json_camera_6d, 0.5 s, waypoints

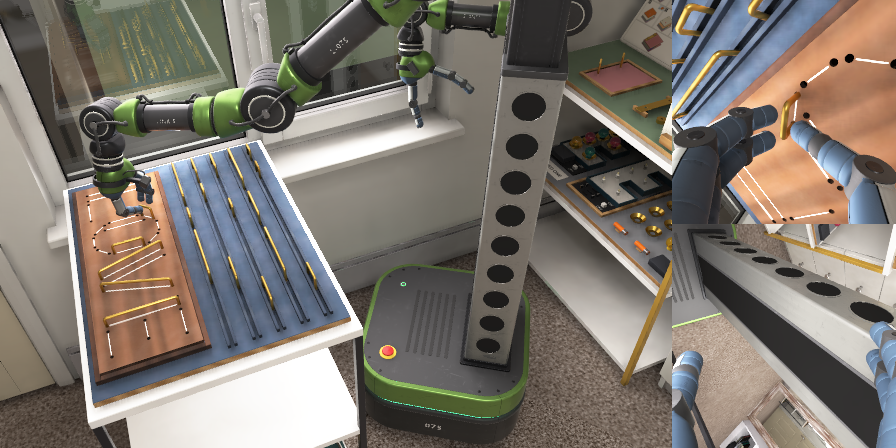R 264 -293 1576, 60 79 14, 75 -50 -43, 126, tips 0 -75 146, 12 74 147, -12 74 147. L -437 -47 1432, 20 44 87, -35 86 -36, 10, tips 0 14 146, 12 -14 147, -12 -13 147. Base. Camera 1754, -5 -75 -67
{"right": {"position": [0.264, -0.293, 1.576], "rotation": [0.270, -0.365, 0.891, 0.754, -0.495, -0.431], "gripper": 0.126, "thumb": [0.000, -0.075, 0.146], "index": [0.012, 0.074, 0.147], "middle": [-0.012, 0.074, 0.147]}, "left": {"position": [-0.437, -0.047, 1.432], "rotation": [0.914, 0.237, -0.330, -0.353, 0.864, -0.358], "gripper": 0.010, "thumb": [0.000, 0.014, 0.146], "index": [0.012, -0.014, 0.147], "middle": [-0.012, -0.013, 0.147]}, "base": [0.000, 0.000, 0.000]}

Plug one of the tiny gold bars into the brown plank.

{"right": {"position": [0.264, -0.293, 1.576], "rotation": [0.269, -0.364, 0.891, 0.755, -0.495, -0.430], "gripper": 0.126, "thumb": [0.000, -0.075, 0.146], "index": [0.012, 0.074, 0.147], "middle": [-0.012, 0.074, 0.147]}, "left": {"position": [-0.436, -0.050, 1.434], "rotation": [0.914, 0.233, -0.333, -0.383, 0.770, -0.510], "gripper": 0.000, "thumb": [0.000, 0.008, 0.146], "index": [0.012, -0.006, 0.147], "middle": [-0.012, -0.006, 0.147]}, "base": [0.000, 0.000, 0.000]}
